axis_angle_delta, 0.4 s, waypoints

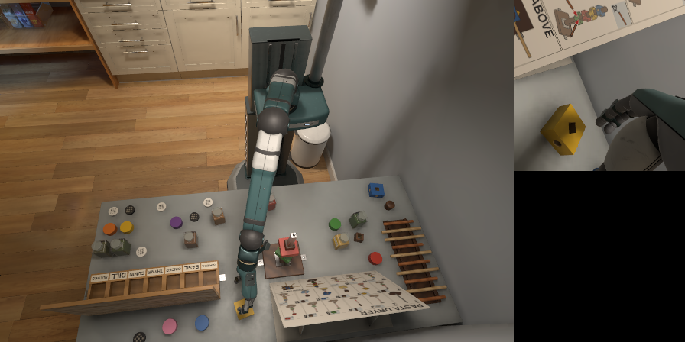R 767 -251 85, 12 -40 -91, 99 14 6, 74, tips 15 3 125, 21 92 126, 4 91 125. Base. Camera 888 -242 1115, -50 9 -86, 13 99 3

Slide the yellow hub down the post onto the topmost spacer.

position: 3.0 1.0 -1.9; rotation: -0.59 0.05 0.81 4.7; gripper: 7.3; thumb: 0.0 0.0 0.0; index: 0.0 0.0 0.0; middle: 0.0 0.0 0.1
base: 0.0 0.0 0.0
